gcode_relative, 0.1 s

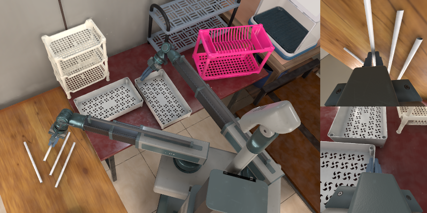R 502 529 794, -51 48 -71, 72 69 -5, 2. L -16 873 750, -29 35 -89, 0 -93 -37, 10. Camera -520 301 2214, 52 5 -85, 23 -97 9

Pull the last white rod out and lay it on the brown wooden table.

T1 G91 G1 X0.0 Y0.0 Z0.0 A0.0 B0.0 C0.0 S0.3
T2 G91 G1 X0.0 Y0.7 Z-3.1 A-3.2 B0.1 C-0.1 S0.0
